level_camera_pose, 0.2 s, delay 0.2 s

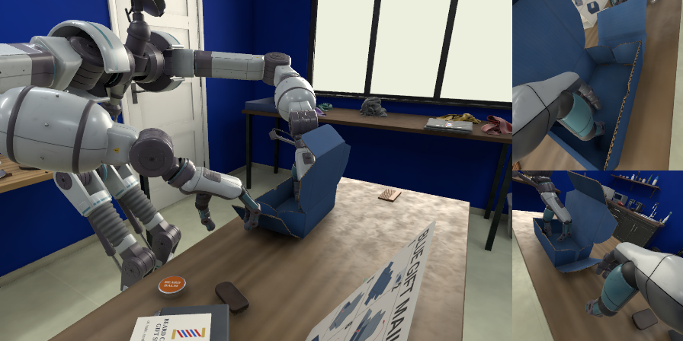R -62 370 693, 12 96 24, 99 -13 3, 68, tips 22 14 153, 30 102 155, 6 103 154. L 148 434 955, -4 99 14, -22 -15 96, 30, tips 22 -33 153, 30 -83 154, 5 -83 155. Base. Camera 461, 0 33 94, 100 -1 0
R484593423512596524599487503068t500500500i500500500m500500500 L537609489496599514478485596030t500500500i500500500m500500500 B500500500

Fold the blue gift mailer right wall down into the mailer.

R488591422517595525591475532068 L537611489496599516478483596038i500483502m501499501
